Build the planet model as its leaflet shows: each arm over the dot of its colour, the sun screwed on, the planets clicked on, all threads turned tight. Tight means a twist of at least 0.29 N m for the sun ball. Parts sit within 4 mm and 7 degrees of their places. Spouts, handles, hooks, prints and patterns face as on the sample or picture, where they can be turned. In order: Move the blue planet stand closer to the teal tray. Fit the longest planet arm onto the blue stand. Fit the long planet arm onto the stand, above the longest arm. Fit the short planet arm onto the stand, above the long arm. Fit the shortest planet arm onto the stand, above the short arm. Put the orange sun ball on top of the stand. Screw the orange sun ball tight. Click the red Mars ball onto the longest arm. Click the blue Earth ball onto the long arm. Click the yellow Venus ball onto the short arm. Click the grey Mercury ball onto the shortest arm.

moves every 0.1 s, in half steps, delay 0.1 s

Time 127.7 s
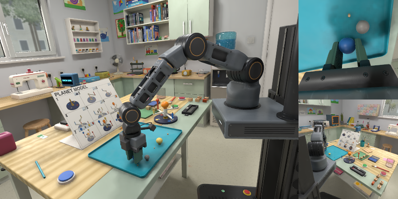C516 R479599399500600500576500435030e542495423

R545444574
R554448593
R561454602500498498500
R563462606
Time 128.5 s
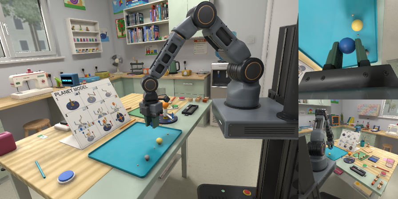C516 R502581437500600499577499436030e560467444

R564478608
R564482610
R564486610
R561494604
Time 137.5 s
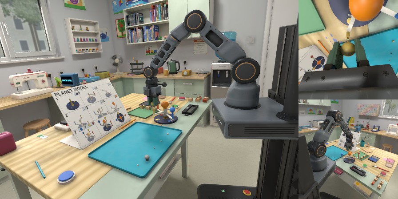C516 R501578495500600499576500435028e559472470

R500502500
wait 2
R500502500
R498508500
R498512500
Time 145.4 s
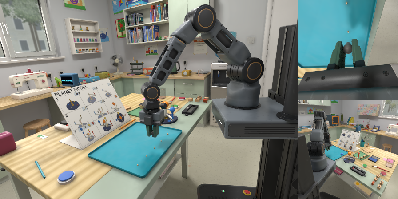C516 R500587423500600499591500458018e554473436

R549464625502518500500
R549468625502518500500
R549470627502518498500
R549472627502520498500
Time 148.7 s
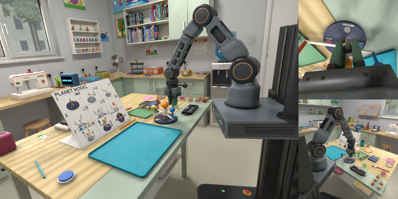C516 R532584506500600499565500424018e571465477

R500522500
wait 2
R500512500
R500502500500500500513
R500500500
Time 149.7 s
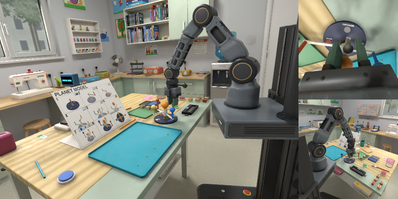C516 R532584506500600499565500424031e571465476

R500496498
R502480496
R507458495500500500540
R519434488500500500540
R530420479500500500540
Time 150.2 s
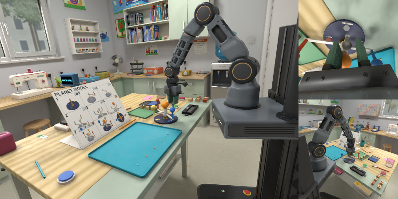C516 R533580505500600499565500424031e574463474

R535420473500500500540
R532430475500500498540
R526448480500500498540
R519466486500500500540
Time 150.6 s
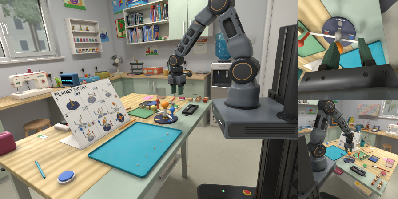C516 R540562500500600500565500424052e590454462

R511484491498500500538
R504496496
hold
hold
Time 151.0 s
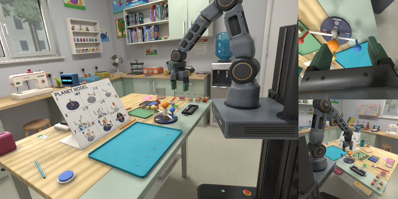C516 R542559498500600499565499424088e592453461

hold
hold
hold
hold
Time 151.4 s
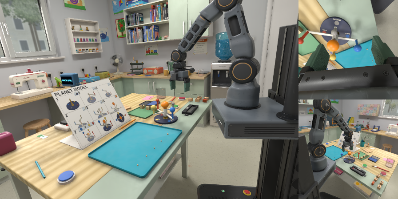C516 R542559498500600499565499424094e592453461

hold
hold
hold
hold
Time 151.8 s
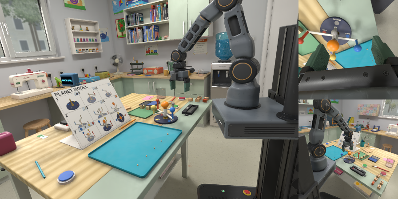C516 R542559498500600499565499424094e592453461

hold
hold
hold
hold
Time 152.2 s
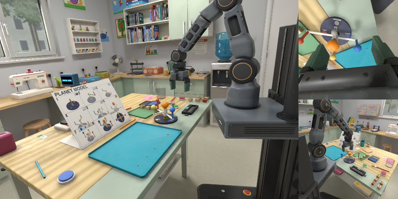C516 R542559498500600499565499424094e592453461

done
